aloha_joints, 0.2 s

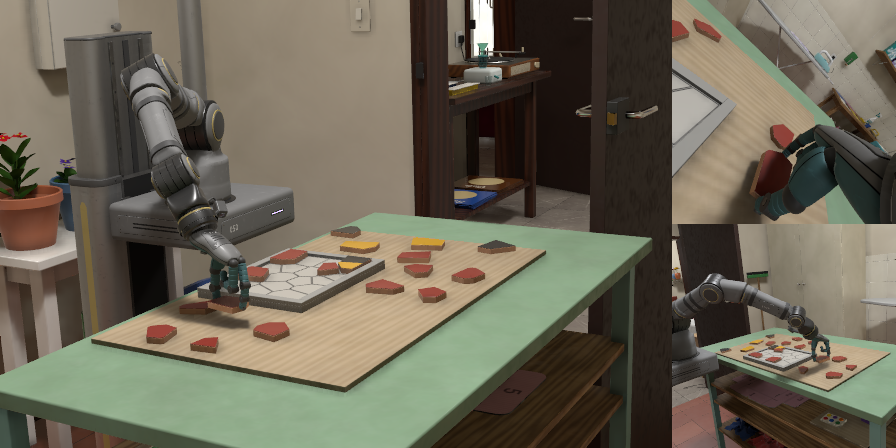R joints 74 58 32 70 0 28 -46, 460 -437 49, 2 -1 -100, 96 -28 2, 38, tips 13 4 105, 13 71 105, 5 37 57. Torso joints 526. Base. Camera 1456 -1722 552, -51 83 -23, 86 52 -4
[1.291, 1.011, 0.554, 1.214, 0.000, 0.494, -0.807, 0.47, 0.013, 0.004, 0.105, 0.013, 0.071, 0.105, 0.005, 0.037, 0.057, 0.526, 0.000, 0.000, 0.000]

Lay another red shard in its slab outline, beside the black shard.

[1.009, 0.704, 0.260, 1.556, 0.037, 0.261, -0.334, 0.28, 0.013, 0.016, 0.104, 0.014, 0.059, 0.104, 0.005, 0.037, 0.056, 0.526, 0.000, 0.000, 0.000]
